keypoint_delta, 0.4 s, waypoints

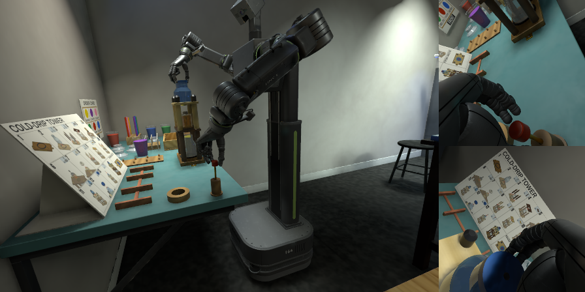R -172 -90 963, 1 100 0, -76 1 -65, 47, tips 13 8 104, 20 68 105, 4 67 105, -8 36 47, -18 35 43. L -27 183 571, 0 100 0, 66 0 -75, 33, tips 12 -16 105, 20 -62 105, 5 -62 105, -8 -33 55, -18 -33 50. Base. Camera 1032, -2 24 97, 100 7 0

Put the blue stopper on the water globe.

R500499500503501503497501497t500498500i500502501m500501500r500499500l501499501 L500500500490500511509500489t500492500i500508501m500508500r500500500l500500500 B500500500
